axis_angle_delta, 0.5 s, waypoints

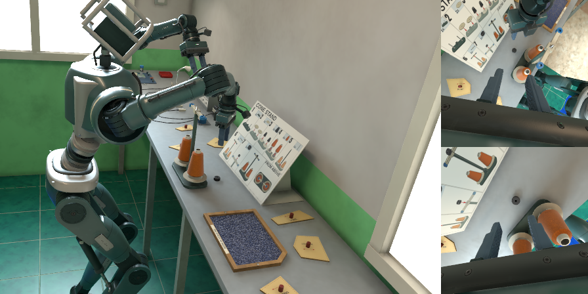R 473 -84 179, 2 0 -100, -65 -76 -1, 44. L 419 112 392, 18 -54 -82, -94 -34 2, 38. Base. Camera -185 -1490 861, 38 82 -42, 92 -36 13

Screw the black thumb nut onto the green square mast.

right position: -0.3 0.1 -16.4; rotation: 0.06 0.27 -0.96 4.7
left position: 0.0 0.0 0.0
base: 0.0 0.0 0.0
